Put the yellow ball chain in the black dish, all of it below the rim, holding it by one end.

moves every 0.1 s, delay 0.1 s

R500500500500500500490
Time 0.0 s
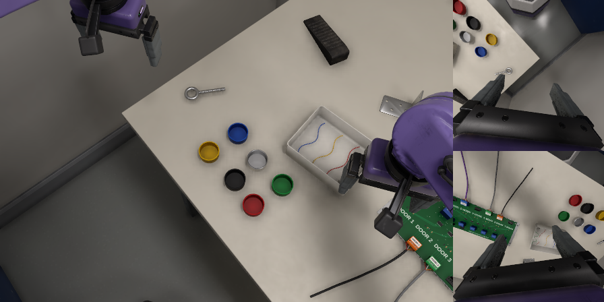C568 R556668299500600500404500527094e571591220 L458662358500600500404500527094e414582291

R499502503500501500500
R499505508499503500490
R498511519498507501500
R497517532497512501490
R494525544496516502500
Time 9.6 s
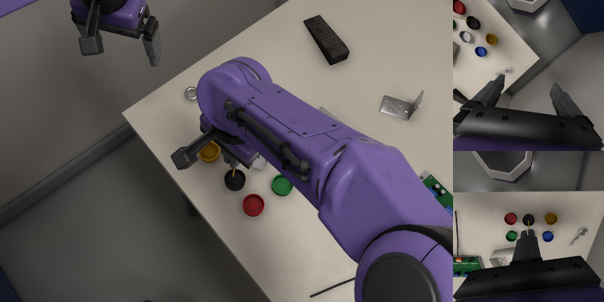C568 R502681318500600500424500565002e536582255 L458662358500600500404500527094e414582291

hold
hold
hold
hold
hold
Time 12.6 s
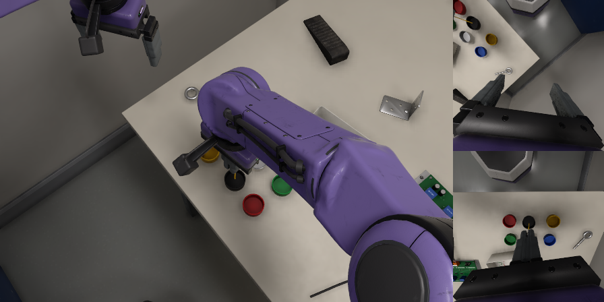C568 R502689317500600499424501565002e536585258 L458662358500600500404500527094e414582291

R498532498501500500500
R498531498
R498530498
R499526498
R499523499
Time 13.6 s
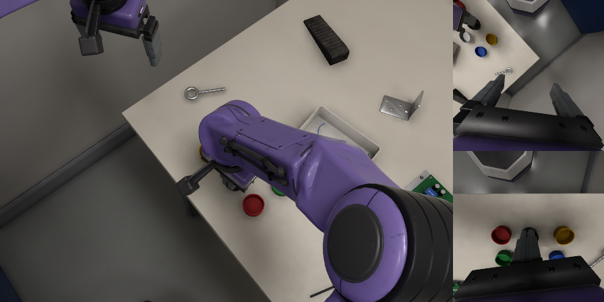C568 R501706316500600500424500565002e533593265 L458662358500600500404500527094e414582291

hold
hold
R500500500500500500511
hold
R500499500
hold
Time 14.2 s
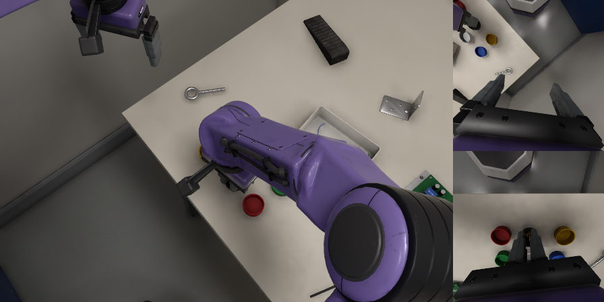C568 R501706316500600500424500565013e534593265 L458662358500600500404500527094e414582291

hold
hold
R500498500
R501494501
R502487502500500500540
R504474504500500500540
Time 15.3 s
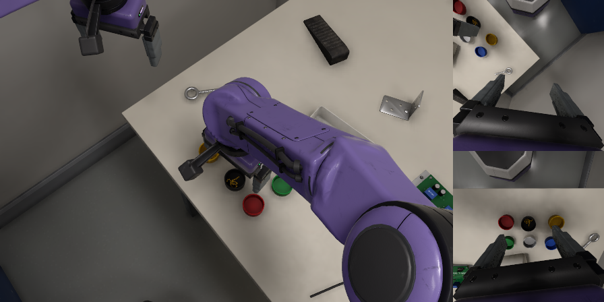C568 R504689319500600500424500565093e536585258 L458662358500600500404500527094e414582291

R502483502
R501492501
hold
hold
hold
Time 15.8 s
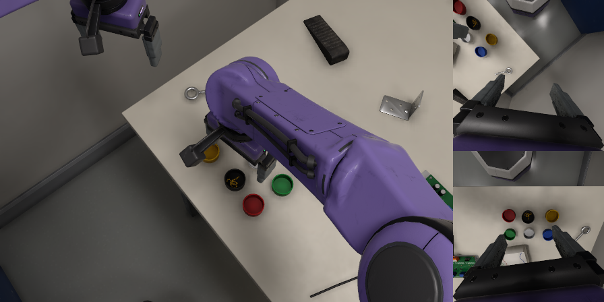C568 R505684320500600500424500565093e537584257 L458662358500600500404500527094e414582291

hold
hold
hold
hold
hold
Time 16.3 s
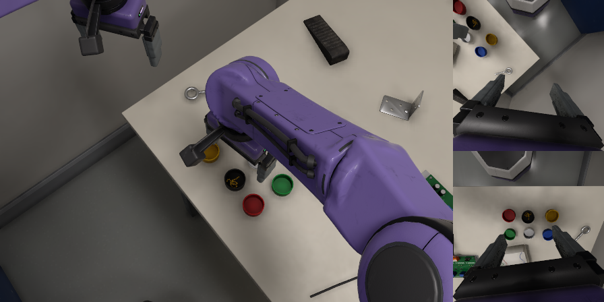C568 R505684320500600500424500565093e537584257 L458662358500600500404500527094e414581291

hold
hold
hold
hold
hold
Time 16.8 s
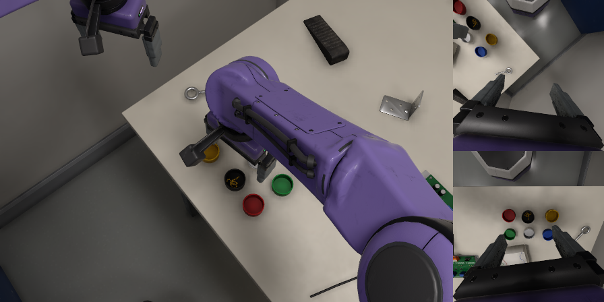C568 R505684320500600500424500565093e537584257 L458662358500600500404500527094e414581291

done
